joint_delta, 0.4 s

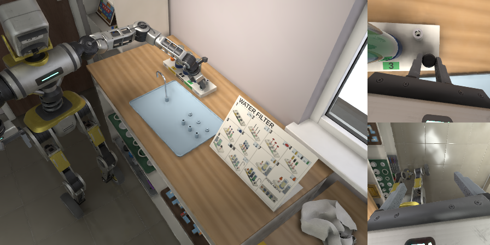R joints -12 112 33 132 -61 90 -129, 288 -283 298, 0 0 -100, 0 -100 0, 110. L joints 45 85 -65 73 -112 57 65, 382 677 71, 16 39 -91, 92 -39 0, 28. Torso joints 451. Base. Camera 1129 -305 1111, -45 50 -74, 74 67 0

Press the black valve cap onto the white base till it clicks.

R497506502499502496501500 L486489494484501473503491 B500500500
